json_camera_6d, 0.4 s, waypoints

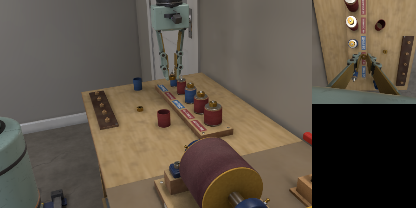R 58 -115 1160, 5 92 40, -99 11 -12, 24. Base. Camera 1300, -6 -91 -41
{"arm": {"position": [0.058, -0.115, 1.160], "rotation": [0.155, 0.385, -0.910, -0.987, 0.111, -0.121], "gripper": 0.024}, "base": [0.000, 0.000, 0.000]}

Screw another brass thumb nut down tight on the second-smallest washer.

{"arm": {"position": [0.094, -0.140, 1.202], "rotation": [0.274, 0.373, -0.886, -0.960, 0.165, -0.228], "gripper": 0.014}, "base": [0.000, 0.000, 0.000]}
